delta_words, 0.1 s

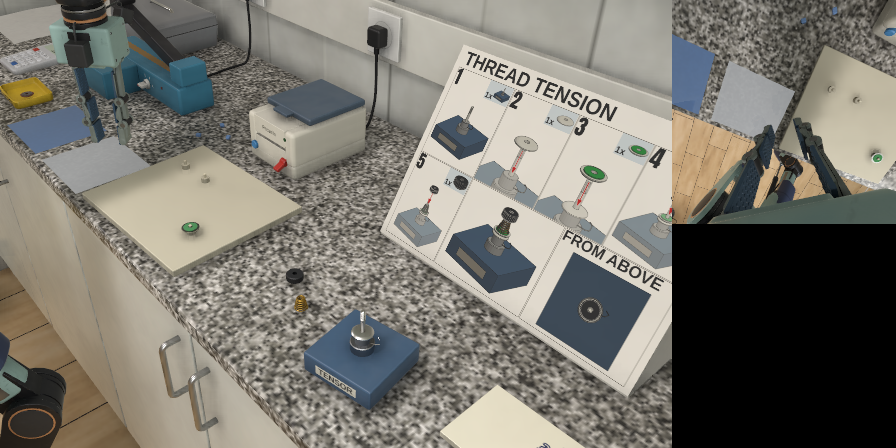R -377 526 1016, 0 100 0, 99 0 -17, 36. Base. Camera 621, 0 58 82, 100 0 0

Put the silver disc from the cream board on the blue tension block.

R right 35 near 40 tipaway 0 B500500500
